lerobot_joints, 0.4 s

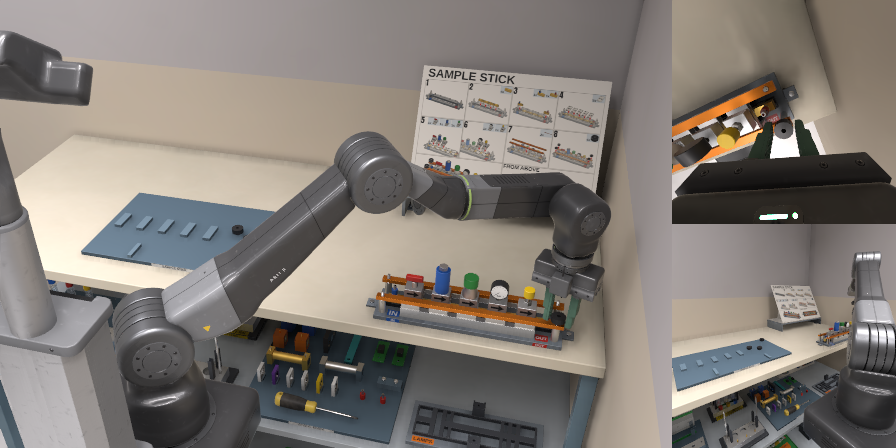R joints 57 64 35 0 81 -37, 397 -634 68, 0 1 -100, -33 -94 -1, 31. Torso joints 466. Base. Camera -699 -518 933, 81 23 -54, 26 -96 -1
{"j1.pos": 56.8, "j2.pos": 64.2, "j3.pos": 34.6, "j4.pos": 0.1, "j5.pos": 81.4, "j6.pos": -37.5, "grip.pos": 28, "t1.pos": 465.7, "forward.pos": 0.0, "left.pos": 0.0, "turn_left.pos": 0.0}

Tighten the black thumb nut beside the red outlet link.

{"j1.pos": 56.8, "j2.pos": 64.1, "j3.pos": 34.9, "j4.pos": 0.2, "j5.pos": 81.1, "j6.pos": -88.6, "grip.pos": 28, "t1.pos": 465.7, "forward.pos": 0.0, "left.pos": 0.0, "turn_left.pos": 0.0}
